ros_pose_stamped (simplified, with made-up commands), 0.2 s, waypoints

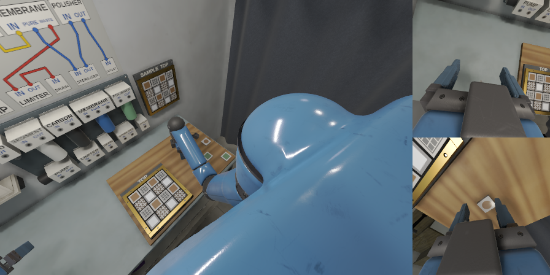R 508 -315 99, 0 0 -100, 87 -49 0, 60. L 491 330 269, 60 0 -80, 0 -100 0, 94. Base. Camera 82 -56 820, 43 -46 -77, -73 -68 0
right_pose: {position: {x: 0.5082, y: -0.3151, z: 0.0991}, orientation: {x: -0.863, y: -0.505, z: 0.000, w: 0.003}}
right_gripper: {position: 0.0602}
left_pose: {position: {x: 0.4913, y: 0.3301, z: 0.2686}, orientation: {x: 0.948, y: 0.002, z: 0.318, w: 0.001}}
left_gripper: {position: 0.0940}
base: {forward: 0.0000, left: 0.0000, turn_left: 0.000}

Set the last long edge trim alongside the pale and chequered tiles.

right_pose: {position: {x: 0.5352, y: -0.3467, z: 0.1129}, orientation: {x: -0.881, y: -0.473, z: -0.001, w: -0.001}}
left_pose: {position: {x: 0.4913, y: 0.3301, z: 0.2685}, orientation: {x: 0.948, y: 0.002, z: 0.318, w: 0.001}}
base: {forward: 0.0000, left: 0.0002, turn_left: 0.001}
